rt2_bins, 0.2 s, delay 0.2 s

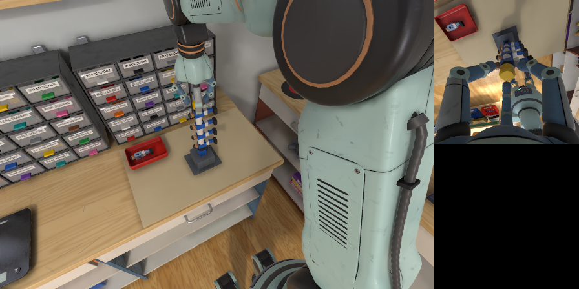R 476 10 302, 0 0 -100, -74 -68 0, 44, tips 0 -30 146, 26 15 146, -26 15 146. Base. Head -28 52. Camera 42 175 693, 55 -29 -78, -47 -88 0

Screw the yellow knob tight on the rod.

0 126 128 148 128 128 128 175 128 128 128 128 128 128 128 128 128 128 128 128 128 128
